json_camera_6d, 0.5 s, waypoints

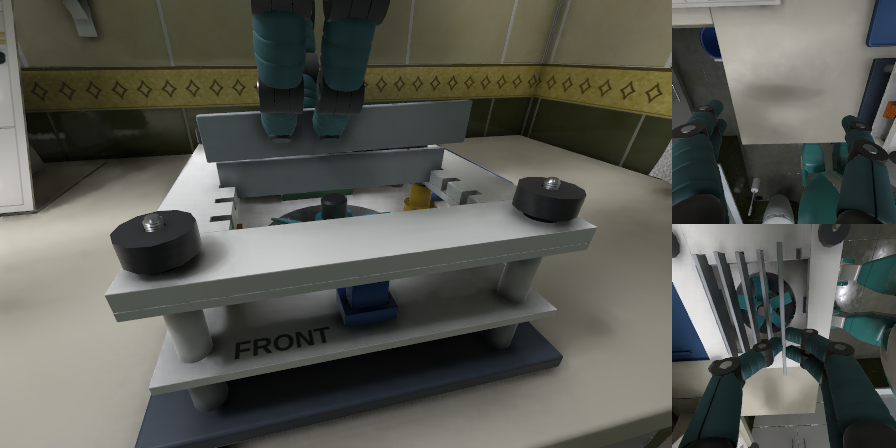R -16 -57 143, -5 88 47, 22 47 -86, 0, tips 0 -9 145, 12 8 146, -12 7 146. L -306 -82 138, 0 87 49, 99 -7 12, 126, tips 0 75 145, 12 -74 147, -12 -74 147. Base. Head -8 29. Camera 899, 0 -87 -49
{"right": {"position": [-0.016, -0.057, 0.143], "rotation": [0.975, -0.055, 0.216, 0.216, 0.469, -0.856], "gripper": 0.000, "thumb": [0.000, -0.009, 0.145], "index": [0.012, 0.008, 0.146], "middle": [-0.012, 0.007, 0.146]}, "left": {"position": [-0.306, -0.082, 0.138], "rotation": [-0.139, -0.484, 0.864, 0.990, -0.072, 0.119], "gripper": 0.126, "thumb": [0.000, 0.075, 0.145], "index": [0.012, -0.074, 0.147], "middle": [-0.012, -0.074, 0.147]}, "base": [0.000, 0.000, 0.000], "head": [-0.138, 0.511]}

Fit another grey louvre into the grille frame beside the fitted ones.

{"right": {"position": [-0.013, -0.042, 0.148], "rotation": [0.968, -0.051, 0.245, 0.238, 0.492, -0.838], "gripper": 0.000, "thumb": [0.000, 0.001, 0.140], "index": [0.012, 0.001, 0.143], "middle": [-0.012, -0.001, 0.143]}, "left": {"position": [-0.306, -0.082, 0.139], "rotation": [-0.139, -0.484, 0.864, 0.990, -0.071, 0.119], "gripper": 0.126, "thumb": [0.000, 0.075, 0.145], "index": [0.012, -0.074, 0.147], "middle": [-0.012, -0.074, 0.147]}, "base": [0.000, 0.000, 0.000], "head": [-0.141, 0.511]}
